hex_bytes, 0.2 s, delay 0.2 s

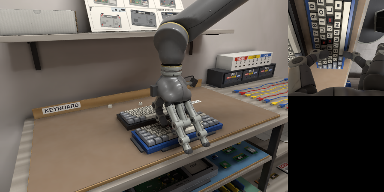R 75 299 511, 0 100 0, 46 0 -89, 38, tips 0 -32 158, 30 123 158, 0 30 160, -30 124 158. Base. Camera 352, -1 35 94, 100 2 0

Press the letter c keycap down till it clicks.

800800800800800800B8A800800800800800800800800800800800800800800800
